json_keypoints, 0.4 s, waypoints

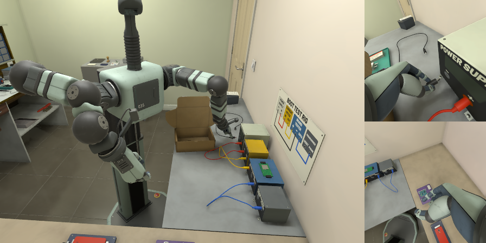R 483 -299 384, -37 65 -67, 81 -13 -57, 13, tips 12 22 104, 12 59 105, 5 36 62, -8 34 56. L 333 470 51, 48 21 -85, 63 -76 17, 2, tips 13 -28 105, 14 -49 106, 5 -37 57, -8 -35 51. Base. Camera 866 -567 788, -59 64 -49, 73 68 1
{"right": {"points": [527.2, -377.2, 464.1, 469.8, -297.0, 393.6, 496.8, -301.5, 374.5], "thumb": [11.9, 21.6, 104.1], "index": [12.4, 58.7, 104.8], "middle": [4.9, 36.4, 62.0], "ring": [-8.2, 33.8, 55.5]}, "left": {"points": [275.7, 444.8, 153.7, 340.2, 461.3, 53.2, 326.0, 478.3, 49.4], "thumb": [13.3, -28.0, 104.7], "index": [13.7, -49.4, 105.7], "middle": [5.3, -36.7, 56.7], "ring": [-8.3, -35.0, 50.5]}, "base": [0.0, 0.0, 0.000]}

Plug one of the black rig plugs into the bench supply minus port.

{"right": {"points": [527.2, -376.9, 464.1, 469.8, -296.8, 393.6, 496.7, -301.4, 374.4]}, "left": {"points": [284.2, 452.7, 151.8, 348.0, 470.2, 51.1, 335.3, 485.3, 47.7], "thumb": [14.3, -32.9, 103.6], "index": [14.3, -44.4, 104.3], "middle": [5.3, -36.7, 56.9], "ring": [-8.3, -35.0, 50.6]}, "base": [-0.1, 0.0, 0.000]}
